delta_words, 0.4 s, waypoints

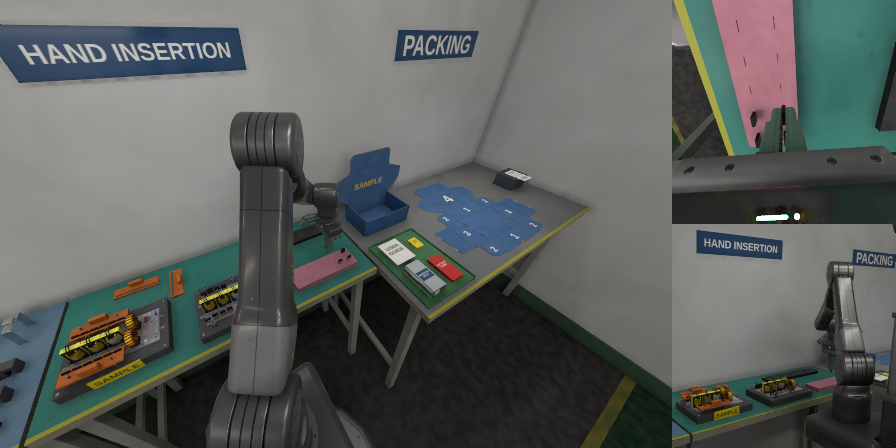R -28 616 644, 0 100 0, -52 0 86, 4. Base. Camera 701, 0 62 78, 100 0 0

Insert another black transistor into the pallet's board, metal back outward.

R left 135 up 38 near 56 tipaway 0 close 3 B500500500
